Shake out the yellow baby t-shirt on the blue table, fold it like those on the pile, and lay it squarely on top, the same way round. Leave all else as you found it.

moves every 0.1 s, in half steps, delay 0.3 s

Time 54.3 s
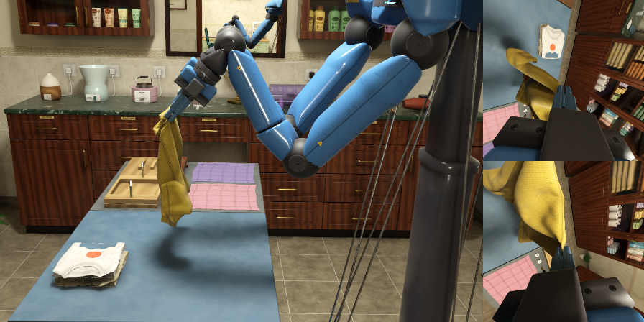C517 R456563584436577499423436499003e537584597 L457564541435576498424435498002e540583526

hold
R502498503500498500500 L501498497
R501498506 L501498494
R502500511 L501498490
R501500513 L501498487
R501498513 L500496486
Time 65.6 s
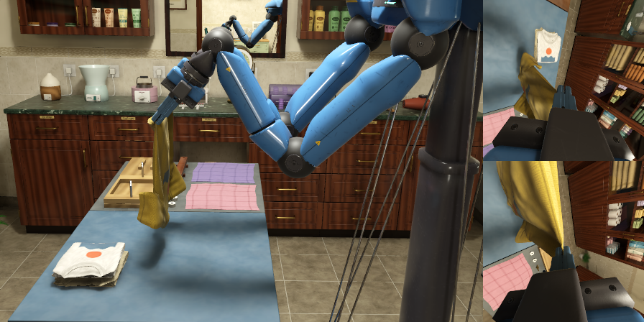C517 R449564591436577499423436498003e535583602 L451564534436577499423436498002e536582521

hold
R490500504501500497500 L490500504501500497500
R476500508500500493500 L476502508500500493500
R461504513500500488500 L462504512501500490500
R453508515499500487500 L453506515501500487500
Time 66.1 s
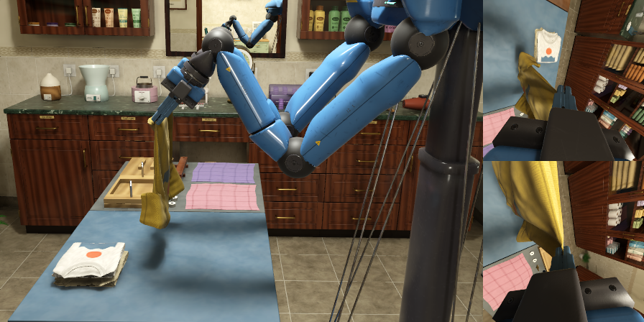C517 R449564591436577499423436498003e534582602 L450564534436577499423436498002e536581522

R452508514500500486500 L452510514500500486500
R455510514500500486500 L454512513500500486500
R458514512500500486500 L457514510500500486500
R459518509500500486500 L459518509499502484500
R462526507499500484500 L463528509499502484500
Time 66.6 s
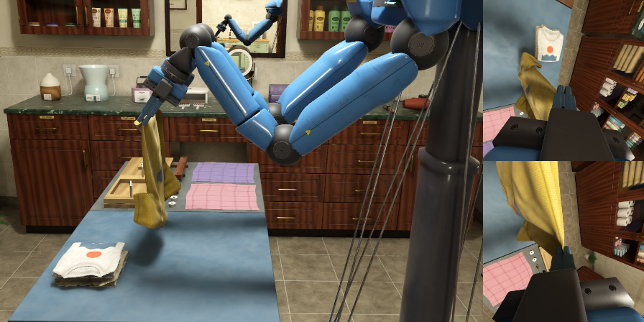C517 R438566595446584499416446498003e524573604 L439567537446584499416446498002e526571523

R470536505500500486500 L469536507500500486500
R490540504501500490500 L490540504501500490500
R515540502 L514538500
R534538502 L535538499
R545538500 L545538500
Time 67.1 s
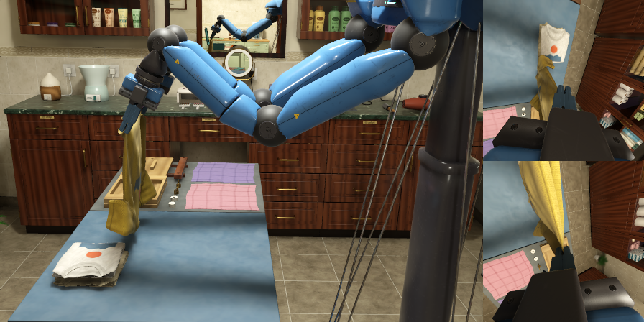C517 R428574597459591499409459498003e518566605 L429574540459591499409459498002e520563524

R545538500 L545538500
R540538501 L540540501
R536540501 L536540501
R536540501 L536540501
R538538500 L538538500
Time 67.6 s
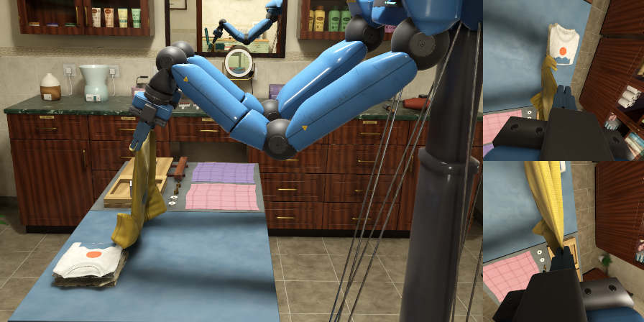C517 R437585597459591499409459498003e528578606 L439585539459591499409459498002e529575523

R539536502 L540536501
R540536501 L540536501
R540536501 L540536501501500502500
R539536502500500500500 L538536500
R539536502 L538536500
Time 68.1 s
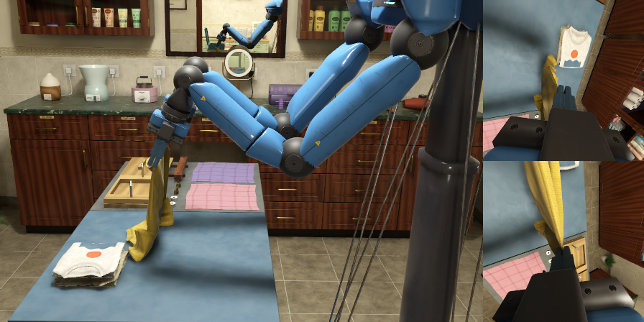C517 R447596598459591499409459498003e539587606 L449596540459591499409459498002e540585521

R540536501 L539536502
R540536501 L540536501
R540536501 L540536501
R540536501 L540536501
R539536502 L539536499
